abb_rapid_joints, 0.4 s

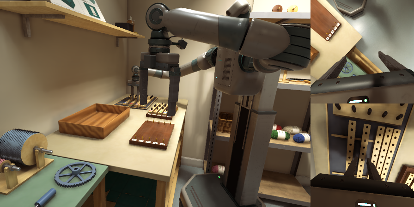R joints 43 56 -32 74 62 -97 -65, 602 -597 827, 0 0 -100, -92 38 0, 36. L joints 97 62 -85 92 -86 101 -119, 603 458 1066, 0 0 -100, -50 87 0, 128. Torso joints 712. Base. Camera 708 1022 1229, -17 -95 -26, -99 16 5
T_ROB_R: MoveAbsJ [42.8,56.2,-32.1,73.7,62.3,-97.2,-64.7], vmax, fine, tool0;
T_ROB_R: g_MoveTo 36.2;
T_ROB_L: MoveAbsJ [97.5,61.8,-85.4,92.2,-85.8,100.8,-118.9], vmax, fine, tool0;
T_ROB_L: g_MoveTo 128.0;
Set_torso [711.7];
Set_base [0.0,0.0,0.0];

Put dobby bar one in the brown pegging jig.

T_ROB_R: MoveAbsJ [42.0,55.8,-32.3,73.0,61.9,-95.9,-65.0], vmax, fine, tool0;
